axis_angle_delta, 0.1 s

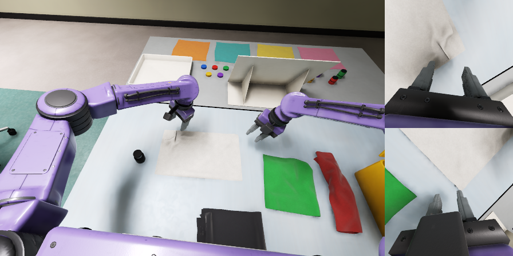R 534 -208 88, 4 34 -94, 51 80 31, 35. L 566 113 92, 4 21 -98, 65 74 19, 60. Base. Head 6 54. Camera 123 7 680, 58 6 -81, 10 -100 0

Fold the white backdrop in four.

right position: -0.7 0.1 0.7; rotation: -0.26 0.24 -0.94 10.5; gripper: 3.8
left position: 0.0 -0.8 0.3; rotation: -0.14 0.20 -0.97 10.4
base: 0.0 0.0 0.0
